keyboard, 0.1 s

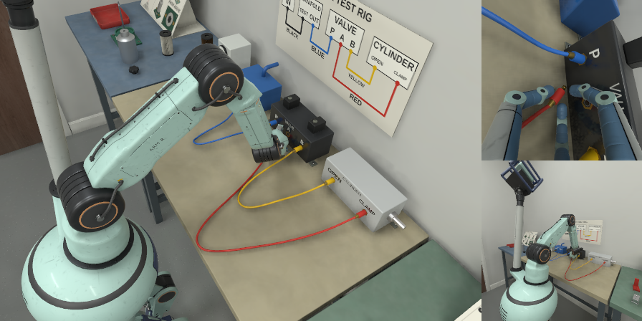R 151 902 946, 24 59 77, 93 -36 -1, 29, tips 0 -22 146, 19 11 147, -19 11 146. Base. Camera 924, 2 73 68, 100 -2 0

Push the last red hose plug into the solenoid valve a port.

> f2 w1 x8 thumb 0 2 1 index 1 1 2 middle -1 0 1
